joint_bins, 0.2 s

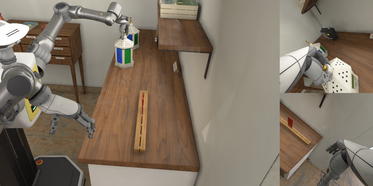R joints 10 101 36 113 -79 94 -148, 405 -389 1178, 0 0 -100, 100 0 0, 104, tips 9 -10 133, 25 112 135, 7 113 135, -11 113 131. L joints 121 100 -113 107 75 -89 91, 561 605 1115, 0 0 -100, -41 -91 0, 26, tips 15 -28 134, 26 -70 135, 6 -70 136, -11 -47 60. Torso joints 619. Base. Camera 583 -923 1703, 6 82 -58, 100 -4 4

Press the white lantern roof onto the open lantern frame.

128 128 128 128 128 128 128 255 128 128 128 128 128 128 128 128 128 128 128 128 128 128 128 128 128 128 128 27 128 128 128 128 128 128 128 128 128 128 128 128 128 128 128 128
